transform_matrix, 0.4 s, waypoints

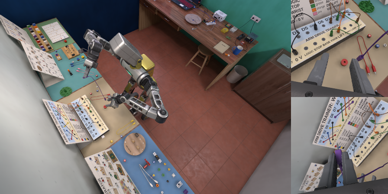R 441 -32 478, 68 18 -71, -46 -64 -61, 11. L 402 108 228, 51 -53 -67, -72 -70 0, 40. Base. Camera 515 620 1245, -34 -32 -88, -78 62 8
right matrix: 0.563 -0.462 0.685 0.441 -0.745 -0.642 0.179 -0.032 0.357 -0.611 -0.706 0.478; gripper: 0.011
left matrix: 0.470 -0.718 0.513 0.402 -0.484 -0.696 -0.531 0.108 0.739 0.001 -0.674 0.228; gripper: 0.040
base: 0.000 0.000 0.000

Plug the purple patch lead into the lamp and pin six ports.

right matrix: 0.563 -0.463 0.685 0.441 -0.745 -0.642 0.179 -0.032 0.357 -0.611 -0.706 0.478; gripper: 0.000
left matrix: 0.470 -0.718 0.513 0.402 -0.483 -0.696 -0.531 0.108 0.739 0.001 -0.674 0.228
